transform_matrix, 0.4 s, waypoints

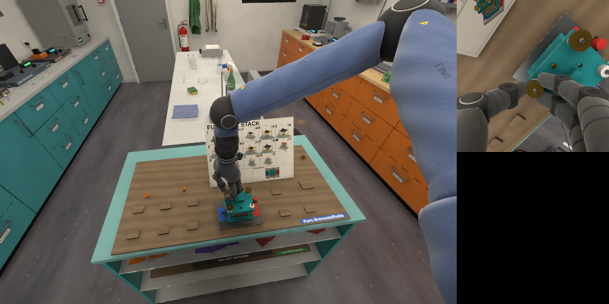R 602 -31 131, 1 0 -100, -75 -66 -1, 12, tips 0 -18 176, 15 16 177, -15 16 178. Base. Head -4 42. Camera 141 -10 760, 74 -5 -67, -6 -100 0
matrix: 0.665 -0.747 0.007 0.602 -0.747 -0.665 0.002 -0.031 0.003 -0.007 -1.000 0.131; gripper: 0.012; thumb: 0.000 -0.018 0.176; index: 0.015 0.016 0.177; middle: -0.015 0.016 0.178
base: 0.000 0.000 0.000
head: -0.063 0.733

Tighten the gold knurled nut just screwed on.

matrix: -0.083 -0.997 0.007 0.602 -0.997 0.083 0.000 -0.033 0.000 -0.007 -1.000 0.131; gripper: 0.000; thumb: 0.000 -0.001 0.169; index: 0.015 0.004 0.173; middle: -0.015 0.002 0.172
head: -0.066 0.733
